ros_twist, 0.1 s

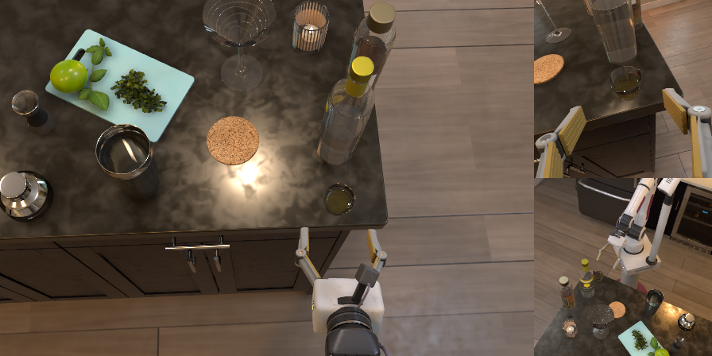R 331 270 1144, 63 54 -56, 66 -75 0, 100. Camera 62 210 2115, 26 21 -94, 68 -74 2

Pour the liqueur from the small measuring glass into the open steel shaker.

twist: {linear: {x: 0.111, y: 0.066, z: -0.106}, angular: {x: 0.05, y: -0.06, z: -0.11}}
gripper: {position: 0.100}
